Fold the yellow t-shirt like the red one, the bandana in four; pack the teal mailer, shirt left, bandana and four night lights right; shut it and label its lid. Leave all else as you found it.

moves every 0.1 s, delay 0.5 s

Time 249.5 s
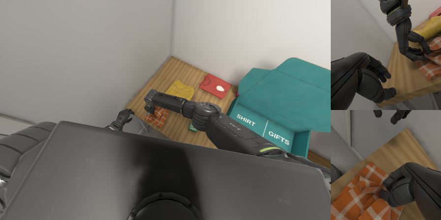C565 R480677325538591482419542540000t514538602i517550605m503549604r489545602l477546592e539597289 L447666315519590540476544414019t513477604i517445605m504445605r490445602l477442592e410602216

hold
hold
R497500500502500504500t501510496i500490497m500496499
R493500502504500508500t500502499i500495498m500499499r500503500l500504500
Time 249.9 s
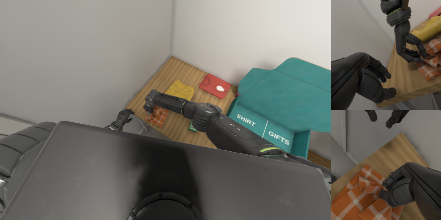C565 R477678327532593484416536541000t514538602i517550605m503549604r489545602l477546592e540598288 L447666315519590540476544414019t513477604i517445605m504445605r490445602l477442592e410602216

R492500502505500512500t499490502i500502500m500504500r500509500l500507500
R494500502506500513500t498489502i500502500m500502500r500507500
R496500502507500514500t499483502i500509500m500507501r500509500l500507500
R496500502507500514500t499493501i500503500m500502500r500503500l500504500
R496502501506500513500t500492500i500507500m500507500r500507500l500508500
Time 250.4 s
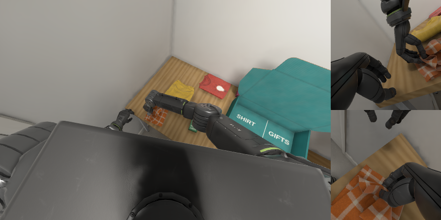C565 R477678327531594485415534541000t514538602i517550605m503549605r489545602l477546592e540598288 L447666315519590540476544414019t513477604i517445605m504445605r490445602l477442592e410602216

R495502501506500512500t500498500i500502500m500503500r500503500l500504500
R493502502505500510500t500493500i500507500m500508500r500507500l500508500
R492501504504500507500t500493500i500506500m500506500r500506500l500507500
R490501505502500504500
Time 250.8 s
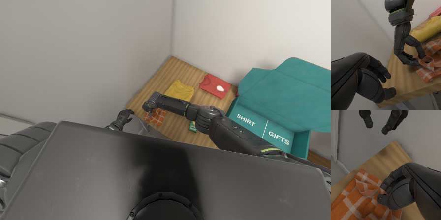C565 R474678328517598491412519543013t513527604i518553605m503553605r489553602l477554592e544600286 L447666315519590540476544414019t513477604i517445605m504445605r490445602l477442592e410602216

R488501505
R487500505
R488499505
R489496505
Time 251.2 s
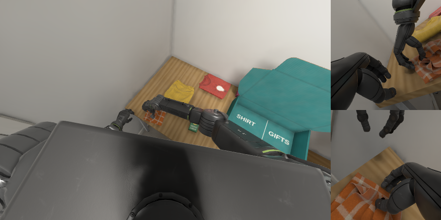C565 R471679329503600498410504543027t512520604i518559605m503559605r489559603l477561592e547603284 L447666315519590540476544414019t513477604i517445605m504445605r490445602l477442592e410602216

R491492504
R495486502
R498479500
R502475498e519496510
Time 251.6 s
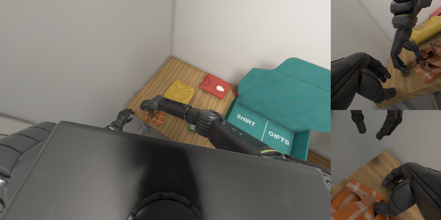C565 R467679331500600500410500543037t512514604i518564605m503564605r489564603l477566592e543603284 L447666315519590540476544414019t513477604i517445605m504445605r490445602l477442592e410602216

R504474498
R504481498
hold
hold
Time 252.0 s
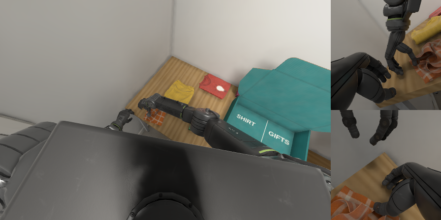C565 R464677333500600500410500543037t512514604i518564605m503564605r489564603l477566592e539601285 L447666315519590540476544414019t513477604i517445605m504445605r490445602l477442592e410602216

hold
hold
R502499498500501501500t500501500l500499500
R503499496501503501500t500503500i500498500m500498500r501498500l500498500
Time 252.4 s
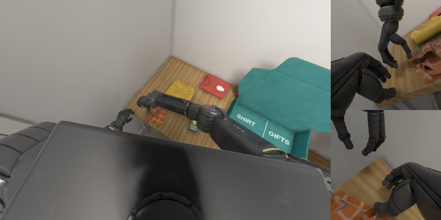C565 R464669333500600500410500543037t512514604i518564605m503564605r489564603l477566592e545600287 L447665315519590540476544414019t513477604i517445605m504445605r490445602l477442592e410602216

R504499494502505502500t500505500m500499500
R505498491502508503500t500501500m500499500r500497500l500498500
R507498489503511504500r500496500l500496500
R509498486504514505500t501505500i500497500m500498500r500495500l500494500
